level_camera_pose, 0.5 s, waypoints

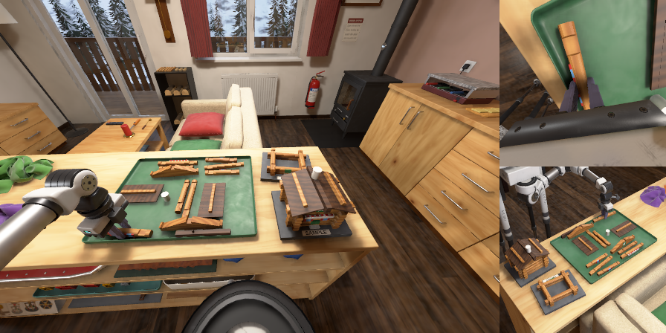R -401 505 255, 0 100 0, 6 0 100, 19. Base. Camera 528, 0 67 74, 100 0 0
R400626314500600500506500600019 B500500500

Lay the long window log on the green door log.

R412606322500600500506500600011
